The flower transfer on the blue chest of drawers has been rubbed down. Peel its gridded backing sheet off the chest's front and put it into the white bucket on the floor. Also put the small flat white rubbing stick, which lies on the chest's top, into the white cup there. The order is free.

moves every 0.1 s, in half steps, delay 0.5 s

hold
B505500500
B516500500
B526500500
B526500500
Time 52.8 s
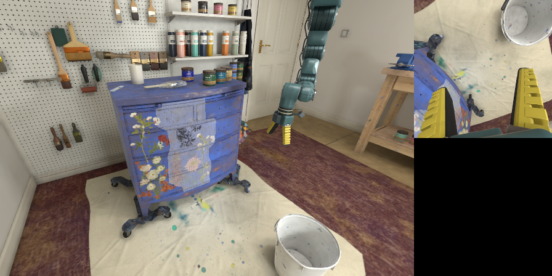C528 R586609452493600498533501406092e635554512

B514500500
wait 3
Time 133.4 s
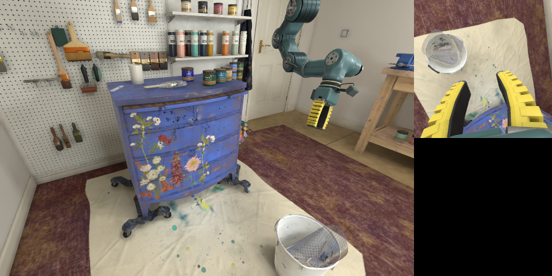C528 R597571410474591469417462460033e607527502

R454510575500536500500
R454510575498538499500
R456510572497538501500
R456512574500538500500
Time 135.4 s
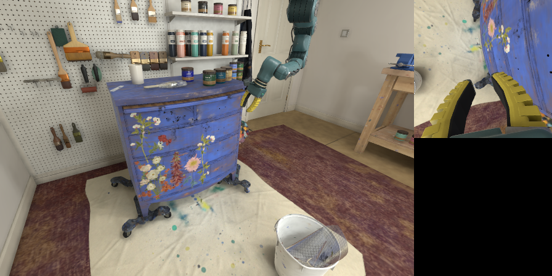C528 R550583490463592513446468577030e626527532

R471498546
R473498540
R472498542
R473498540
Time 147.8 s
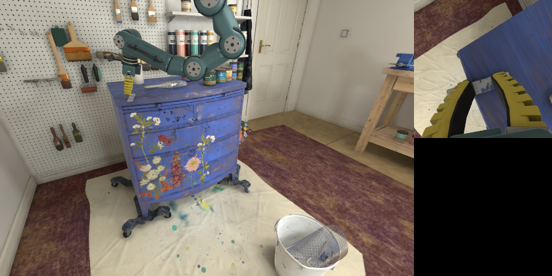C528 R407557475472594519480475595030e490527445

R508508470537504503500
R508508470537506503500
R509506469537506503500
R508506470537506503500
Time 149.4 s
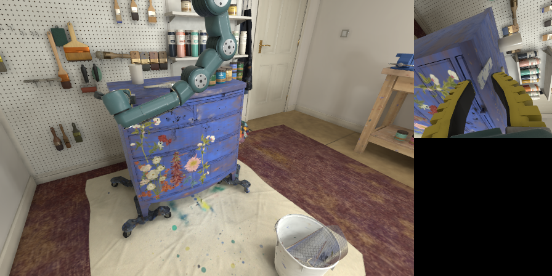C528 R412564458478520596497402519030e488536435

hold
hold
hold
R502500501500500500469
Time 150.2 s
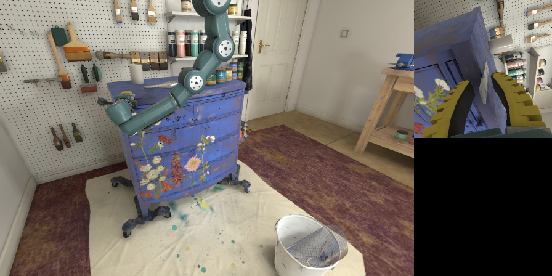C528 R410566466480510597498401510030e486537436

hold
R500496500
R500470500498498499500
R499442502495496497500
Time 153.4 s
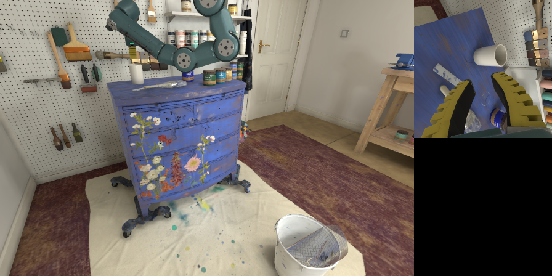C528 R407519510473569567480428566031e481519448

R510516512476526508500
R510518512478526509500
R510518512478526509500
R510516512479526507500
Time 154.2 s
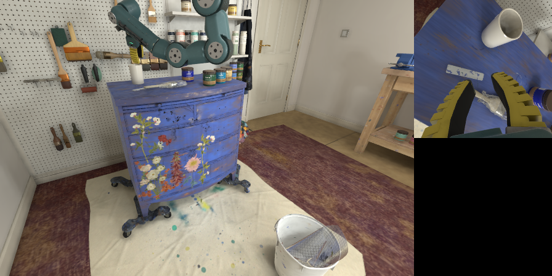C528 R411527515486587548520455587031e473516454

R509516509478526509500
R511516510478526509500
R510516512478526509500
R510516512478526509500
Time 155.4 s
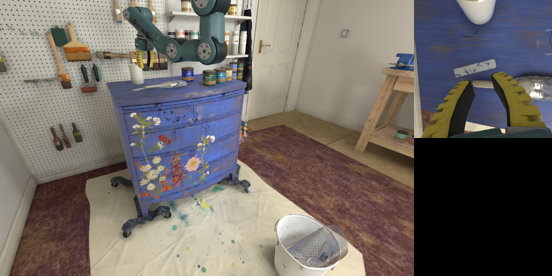C528 R417536521486598512567501574031e471512466

R489578508503502504500
R485570513
R485562513
R489544508
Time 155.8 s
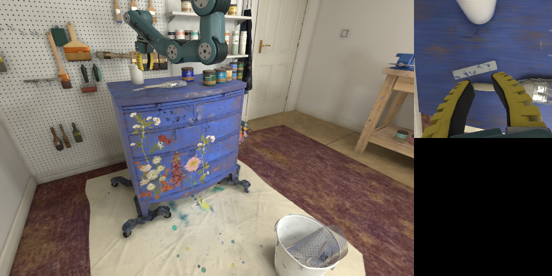C528 R416544522485598513567500574031e472515465

R496530503
R500524500
R498524499502498501500
R486524493503488504500
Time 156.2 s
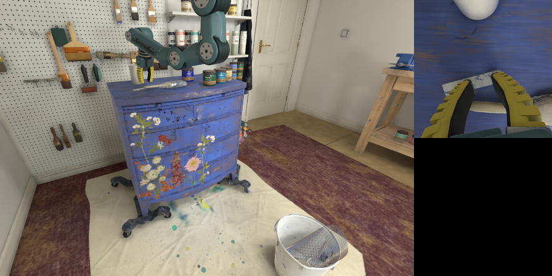C528 R413560524484598514568500573031e473520464

R472524484503476504500
R463524475502468505500
R462524468504464506500
R470524461502462505500
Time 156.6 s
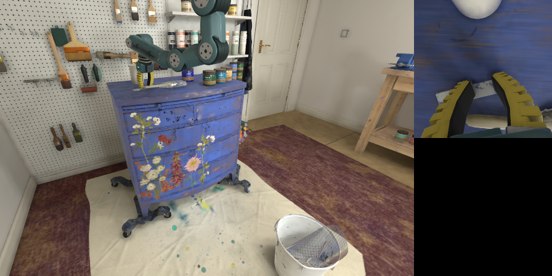C528 R412563525483597515567500574031e473521464

R477524453498460504500
R484524447497460501500
R491524442497460501500
R497524438496460498500
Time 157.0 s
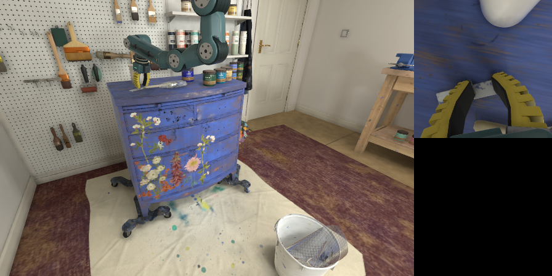C528 R406563523477596515554500584030e473522463

R502524436496462498500
R508524435497462496500
R517524435496464496500
R522524437496466494500
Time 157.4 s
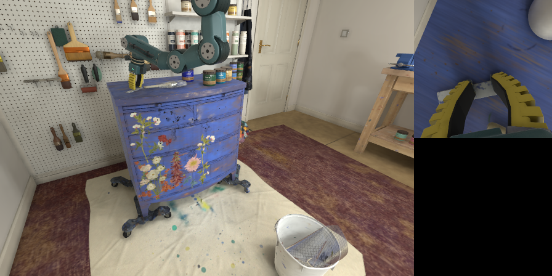C528 R400563514470595510528499596030e473522461

R527524442496472494500
R522524460496482494500
hold
R510524489
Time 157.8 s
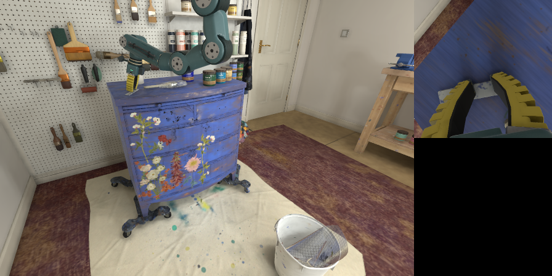C528 R400563503469595502501498600030e476524458

hold
R511524487
R510524476
R511524463
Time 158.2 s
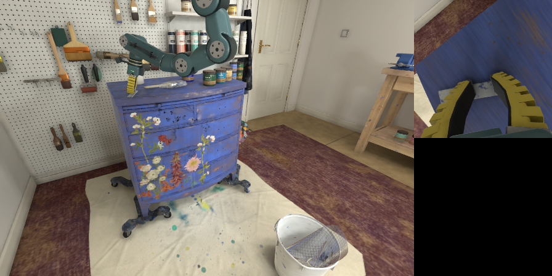C528 R402563495470595497485498599030e480525455

R511524454
R512524453
R512524453
R511524454
R511524454
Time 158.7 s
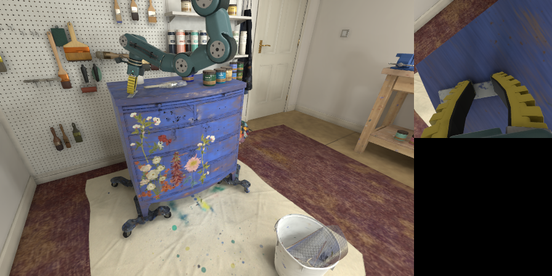C528 R402563494470596497485498599030e480525454

R511522456
R511508470
R509492482499500497500
R504480487514502498500
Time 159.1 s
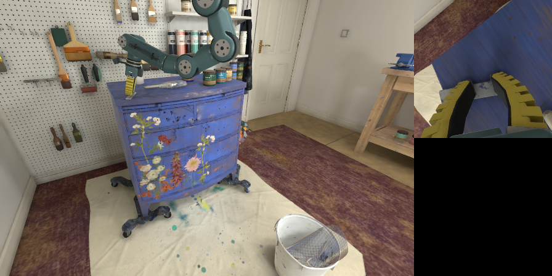C528 R403563486470596497485498599030e483526451

R501472485530506499500
R501474480534508499500
R502478479537506498500
R503486477537506498500
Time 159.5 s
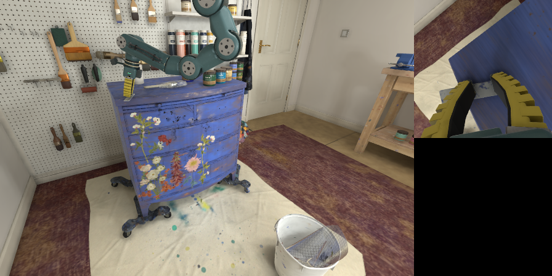C528 R404563479471596497485499599029e486526449

R504496473537508498500
R505502471537508498500
R504506469538506499500
R504508469538506499500
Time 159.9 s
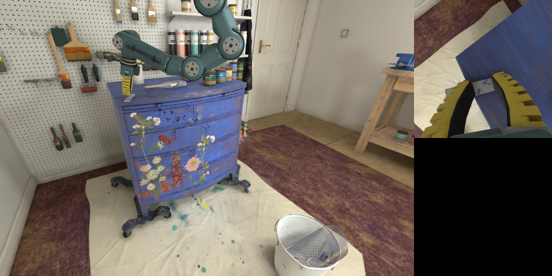C528 R405558476473595514488482598031e488527446

R504508469537508498500
R504506469537508498500
R504508469537506498500
R506508470537506498500
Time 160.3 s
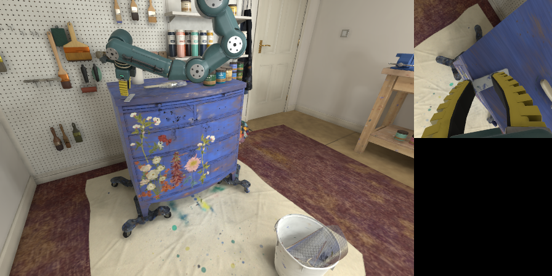C528 R406556469476586545493453588031e490529442

R505506471537506498500
R505508476537508498500
R504512484537508498500
R501514494536506500500
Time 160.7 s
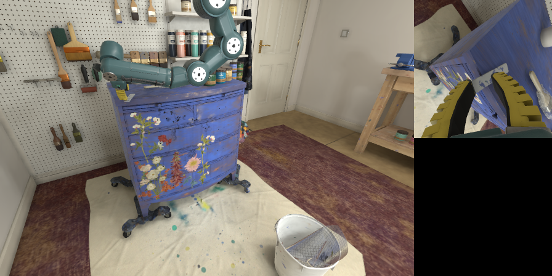C528 R407558462480570568497430571031e488531438

R501518503536506500500
R500520509537506498500
R499520515535506497500
R499516524530506499500
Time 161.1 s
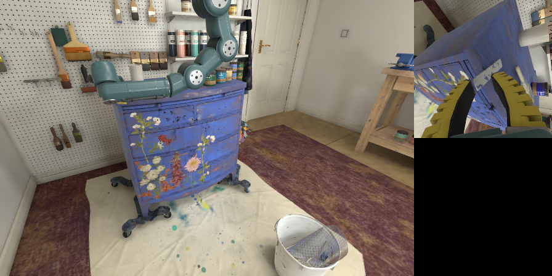C528 R408559457484552584499415552031e485532435

R498514530521504499500
R497508534512502499500
R498502535
R500500522
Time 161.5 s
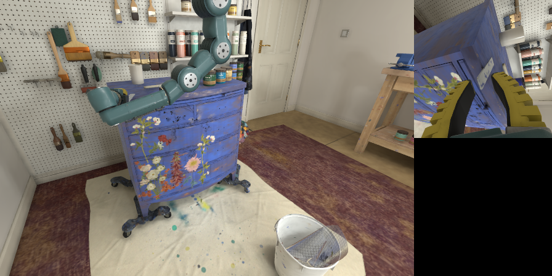C528 R408563457489526596500404526031e479534431

hold
hold
hold
hold
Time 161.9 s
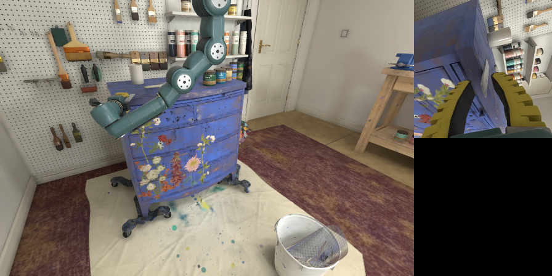C528 R407566463493510599499400510031e475535431

R499500502500500500469
R498500504
R500500504
hold
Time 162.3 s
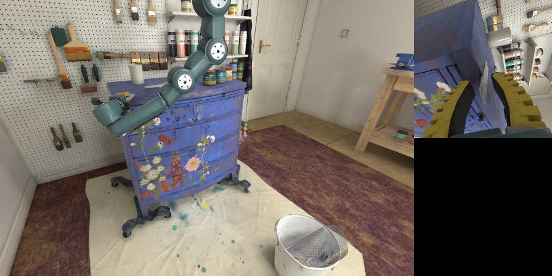C528 R407566465493510599499400510031e476536432

hold
R500496500
R500470500496498498500
R499440502495496497500
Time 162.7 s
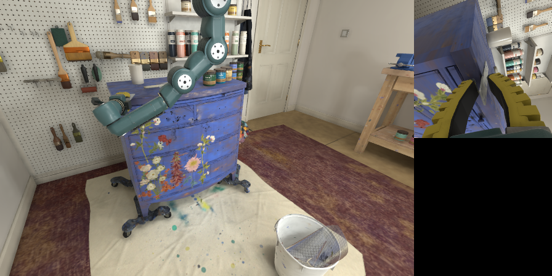C528 R407566466493510599499400510006e476536433

R499428506493496496500
R499426515491494496500
R497426534487490494500
R495426555482488491500
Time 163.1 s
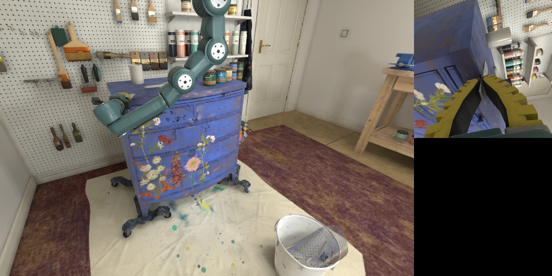C528 R407565466492510599499400510000e476536433

R494428571478486489500
R493430577477482488500
R493432577477482488500
R493432577475482488500
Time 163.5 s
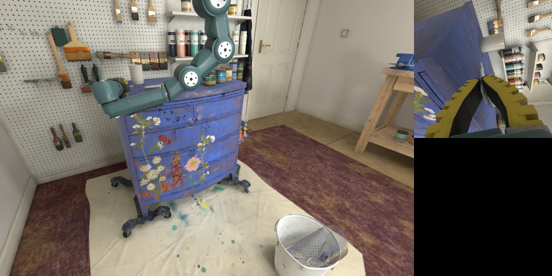C528 R407547470487519597494402519000e484533437

R490434578474482489500
R492436579474482489500
R492442579475482488500
R491452581473482487500
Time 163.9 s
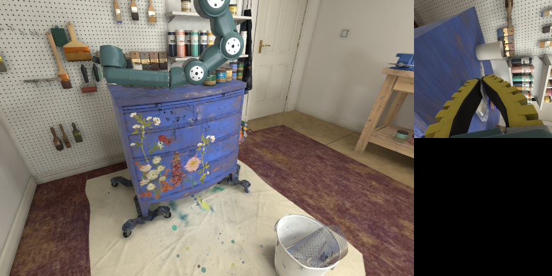C528 R406531486478537590483408534000e489528442

R491466581471480486500
R491476581470480488500
R492488579470480488500
R493494577471480486500
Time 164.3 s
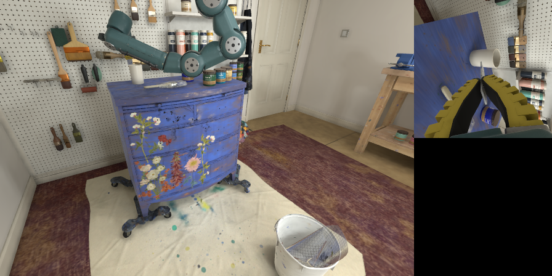C528 R404519501471554579471416546000e486523444

R493498577473480487500
R493500577473482487500e452452574
R495500578470482488500
R495498573472482488500
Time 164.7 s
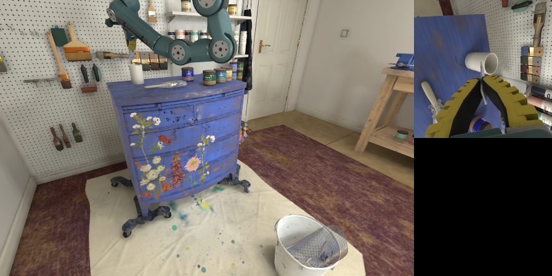C528 R403512519467571562456430557000e476513452

R498498544484488492500
R500500513
hold
hold
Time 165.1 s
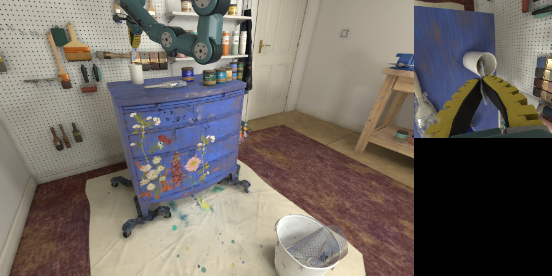C528 R401511536468585541441448562000e466503465

R493520505496500496500
R486540511491500491500
R483550516489500490500
R484554514491500491500
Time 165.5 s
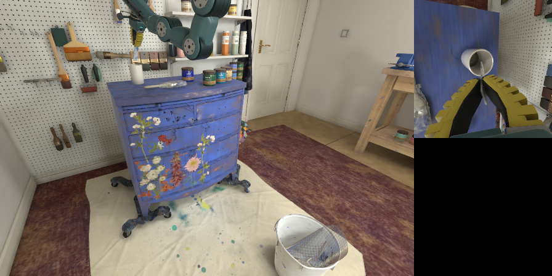C528 R401511543469590530435457562000e461494476

R484558514493500492500
R486556515493502492500
R487548513494502495500
R490540511494500495500
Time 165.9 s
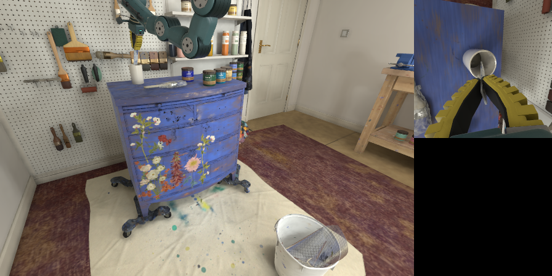C528 R399517545473593526433463564000e459493477

R492534507496500496500
R492526507497500496500
R496516503
Re494512504
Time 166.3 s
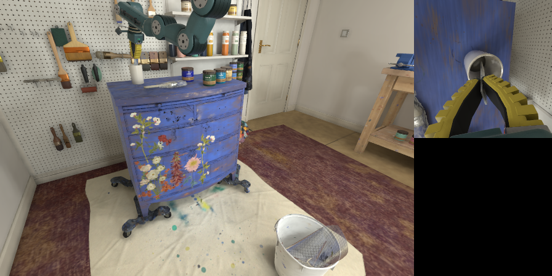C528 R396529548480596520431472567000e455492481

R500502500
hold
R500500500500500500510e496504503
Re500504500
